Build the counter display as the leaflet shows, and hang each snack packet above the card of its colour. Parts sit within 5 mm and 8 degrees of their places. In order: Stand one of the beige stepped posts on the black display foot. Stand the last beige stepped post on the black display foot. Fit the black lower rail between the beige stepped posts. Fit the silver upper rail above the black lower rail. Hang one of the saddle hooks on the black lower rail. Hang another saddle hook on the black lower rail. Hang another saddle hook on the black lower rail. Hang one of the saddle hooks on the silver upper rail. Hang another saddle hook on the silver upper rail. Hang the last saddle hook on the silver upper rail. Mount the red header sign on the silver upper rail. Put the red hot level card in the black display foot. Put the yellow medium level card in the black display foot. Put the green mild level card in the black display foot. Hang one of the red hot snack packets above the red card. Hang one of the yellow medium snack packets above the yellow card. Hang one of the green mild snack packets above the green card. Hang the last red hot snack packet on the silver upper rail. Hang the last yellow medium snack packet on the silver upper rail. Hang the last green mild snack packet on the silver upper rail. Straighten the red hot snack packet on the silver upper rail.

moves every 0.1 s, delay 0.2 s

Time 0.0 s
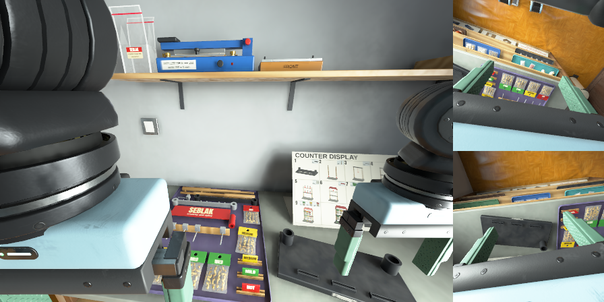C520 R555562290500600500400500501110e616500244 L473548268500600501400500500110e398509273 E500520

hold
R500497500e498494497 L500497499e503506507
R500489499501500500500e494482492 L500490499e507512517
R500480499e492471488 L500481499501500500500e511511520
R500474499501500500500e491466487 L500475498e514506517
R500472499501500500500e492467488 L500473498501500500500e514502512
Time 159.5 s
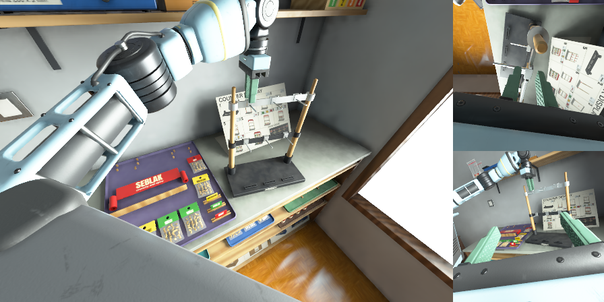C542 R610572274430481569570500571101e612602172 L517554372503600501475500597026e461524323 E521542

L489489472501498498507e460493507
L485496467501498497500e455497507
L482502465500498497513e454503505
L476507464500498497500e451506503
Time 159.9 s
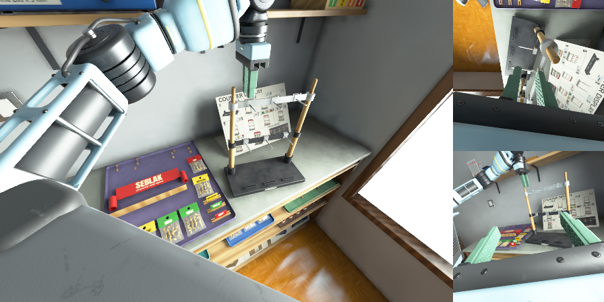C542 R610572274430481569570500571101e611602172 L514547364505600502474499597026e451520324 E521542

L469514465501497496519
L464519467501497496500
L462521470500498497505
L461524475500498497500
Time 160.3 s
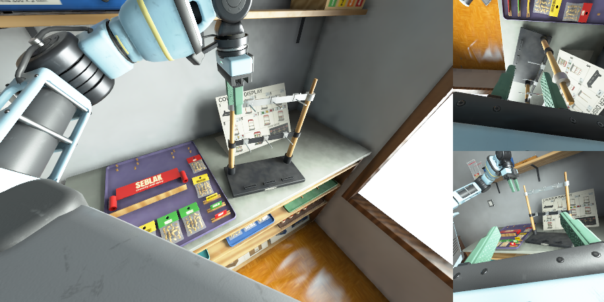C542 R610572274430481569570500571101e611602172 L502552347510599505470498595045e429523326 E521542

L460527479500498497505
L459529482500498497500
L458530485500498497505e450518478
L458531487500498498500
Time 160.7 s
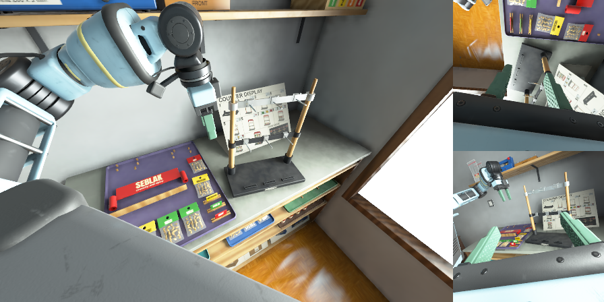C542 R610572274430481569570500571101e611602172 L485563337515599507467498594055e407531322 E521542

L458532490501498498505
L458534493501498498500
L459534495500498498505
L459534497500498498500
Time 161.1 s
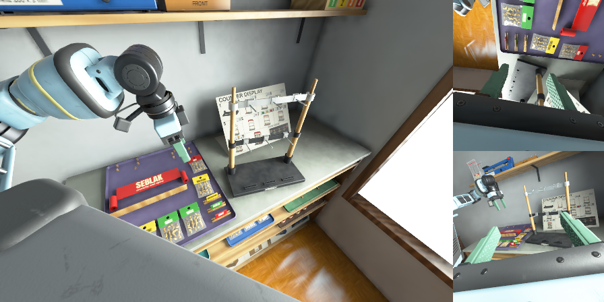C542 R610572274430481569570500571101e612602172 L469575332518598509464498593065e386539312 E521542

L459535499501498498505
L460536502501498498500
L461536505501498497503
L461536508501498497500
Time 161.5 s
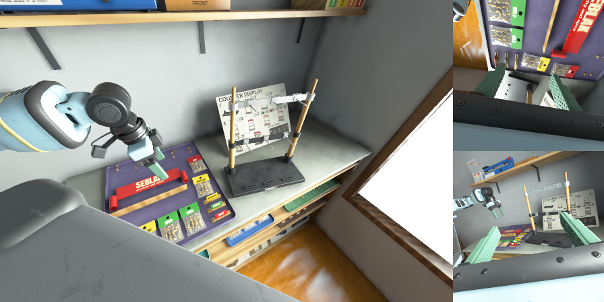C542 R610572274430481569570500571101e612602172 L451591331521597510461499592075e369546294 E521542

L462536511501498498500
L464537514501498498500
L466537517502498498500
L468537521502498498500
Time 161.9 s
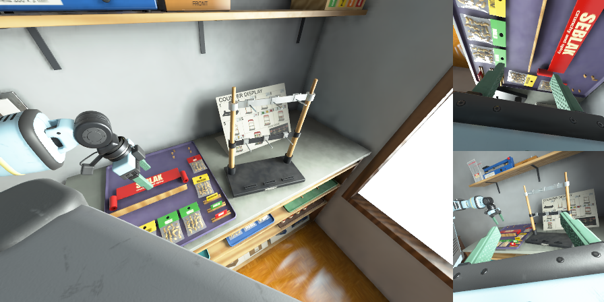C542 R610572274430481569570500571101e612602172 L432609335526596512458499591078e361548279 E521542

L470536524501498497500
L474534527501498497500
L478531528501498498500
L485524522501498498500
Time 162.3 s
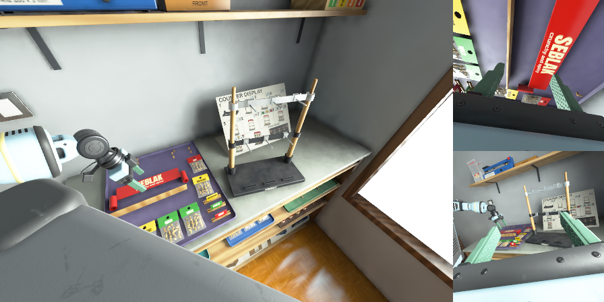C542 R610572274430481569570500571101e612602172 L420623344529595515456499590078e360549277 E521542

L491515516
L495507508
L499502502
hold
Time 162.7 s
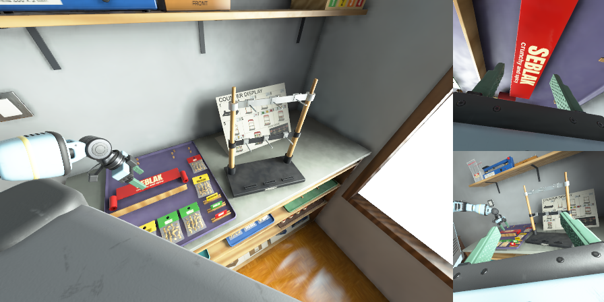C542 R610572274430481569570500571101e612602172 L412634354531593517453500588078e363551283 E521542

hold
L502502501
L505505502
L507509502
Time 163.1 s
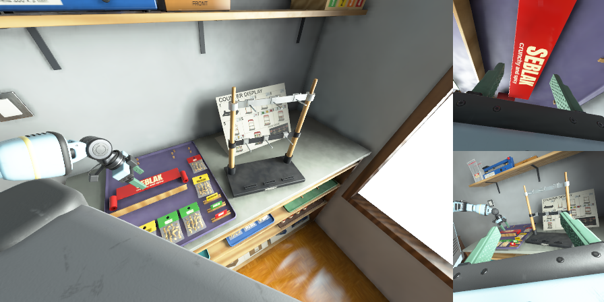C542 R610572274430481569570500571101e612602172 L412634354531593517453500588078e363551283 E521542

L508511503
L507512503
L505511503
L504510502
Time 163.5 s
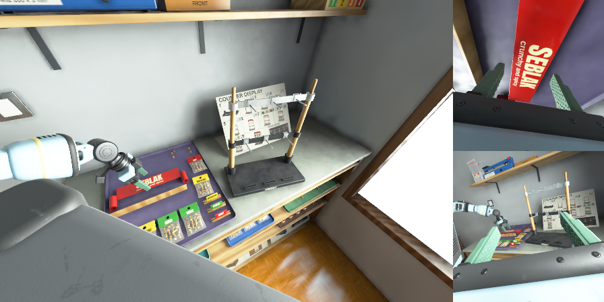C542 R610572274430481569570500571101e612602172 L415638356531593517453500588078e364553286 E521542

L503508501
L502506501
L502504501
L501502500
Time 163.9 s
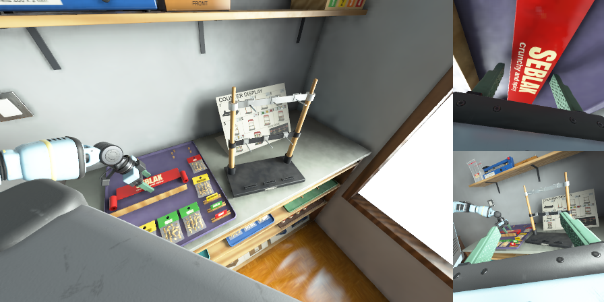C542 R610572274430481569570500571101e612602172 L417642357531593517453500588078e366554289 E521542

hold
hold
L500500500500500499460
L500500500500500499460
L500500500500500500460
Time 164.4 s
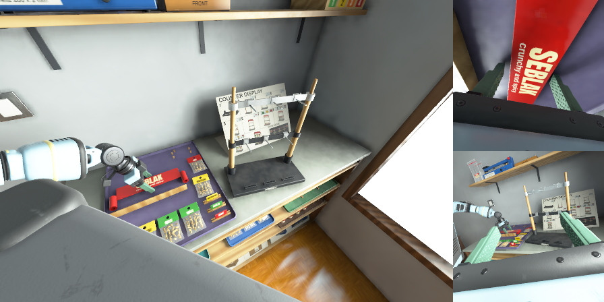C542 R610572274430481569570500571101e612602172 L417643357531593517453500588078e366555289 E521542

L500500500500500500490
L500500500500500500490
L500500500500500500490
hold
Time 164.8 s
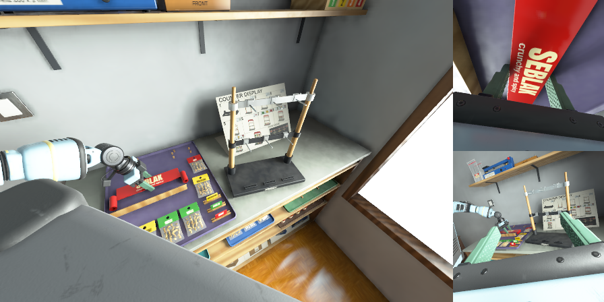C542 R610572274430481569570500571101e612602172 L417643357532593517453500588059e366555289 E521542

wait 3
L500497500
L500492500
L500486501
L501481501
L503476502
L507474504
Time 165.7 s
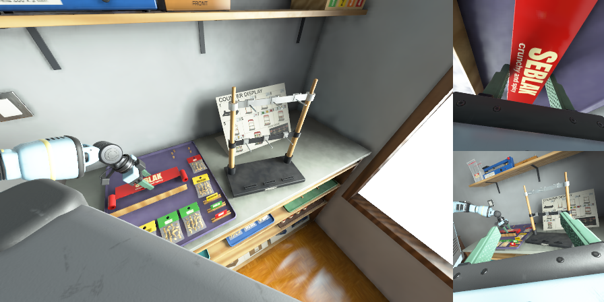C542 R610572274430481569570500571101e612602172 L417641357532593517453500588059e366554288 E521542

L516475509
L524479513
L530485515
L531489516
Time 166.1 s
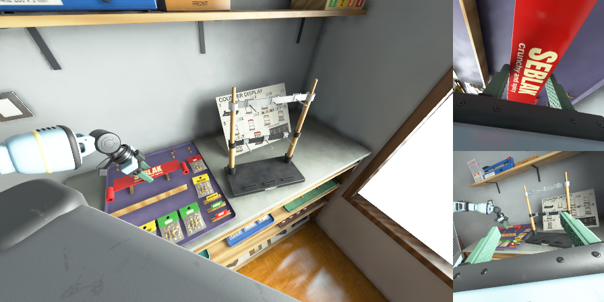C542 R610572275430481569570500571101e612602172 L421629359532593517453500588059e365552288 E521542

L524493513
L515494509
L507497504
hold
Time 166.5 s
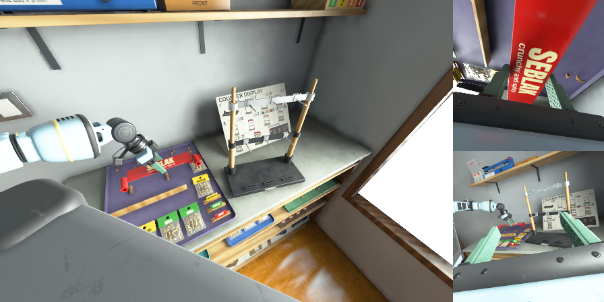C542 R610572274430481569570500571101e611602172 L432624364532593517454500589059e371554296 E521542

hold
hold
B500497502
B501493507
B501488512
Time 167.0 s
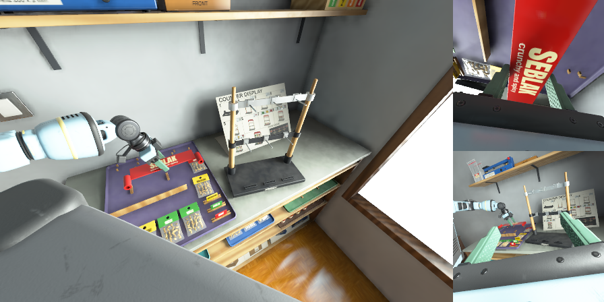C542 R610572274430481569570500571101e612602172 L435623366532593517454500589059e372554297 E521542

B502484516
B502480520
B503476525
B503472528
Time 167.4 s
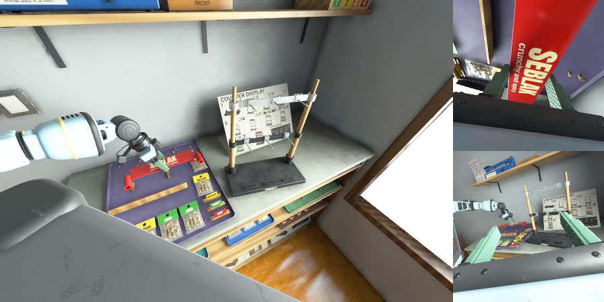C542 R610572274430481569570500571101e613602173 L435623366532593517454500589059e373554296 E521542

B503469531
B504467533
B504465535
B504464536
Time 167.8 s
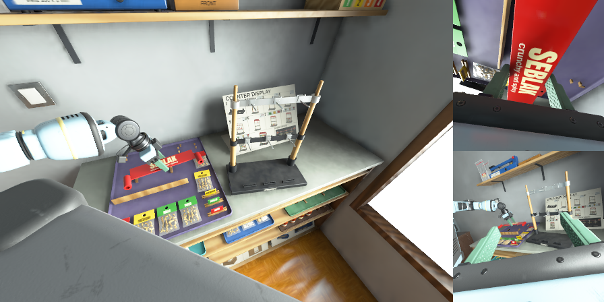C542 R610572274430481569570500571101e614602173 L435623366532593517454500589059e373554295 E521542

L501500500 B504464537
B505464537
B505464536
B504465534
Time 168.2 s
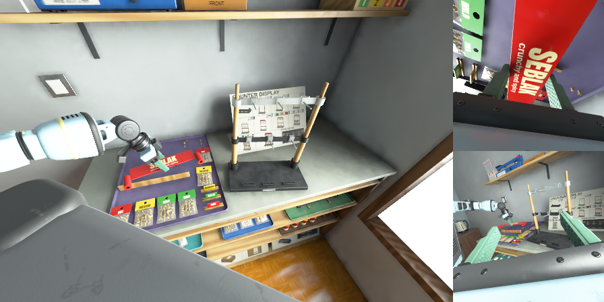C542 R610572275430481569570500571101e612602172 L435623366532593517454500589059e372554297 E521542

B503468532
B503471530
B503474527
B503477523
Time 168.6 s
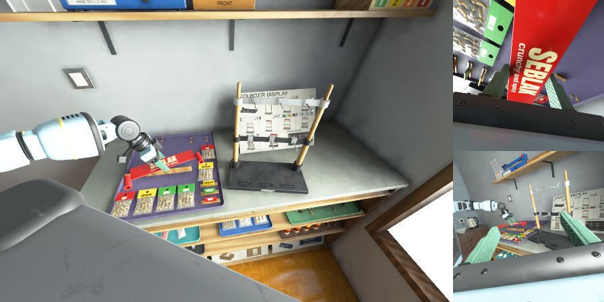C542 R610572275430481569570500572101e611602172 L435623366532593517454500589059e371554297 E521542

B502481519
B501485514
B501490510
B501495505
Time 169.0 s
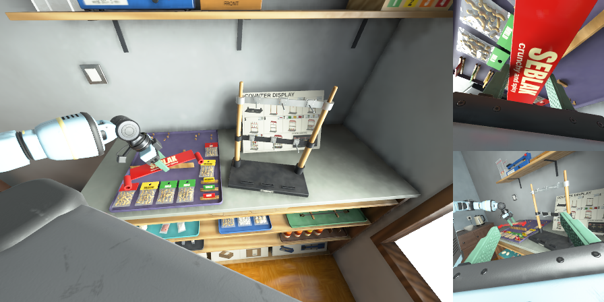C542 R610572274430481569570500572101e611602172 L435623366532593517454500589059e371554297 E521542

hold
hold
hold
hold
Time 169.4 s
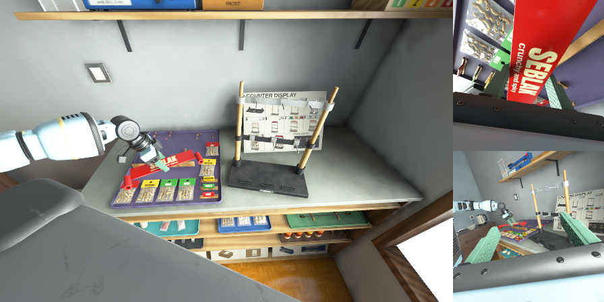C542 R610572274430481569570500572101e611602172 L435623366532593517454500589059e372554297 E521542

hold
hold
hold
L504496495502501500500
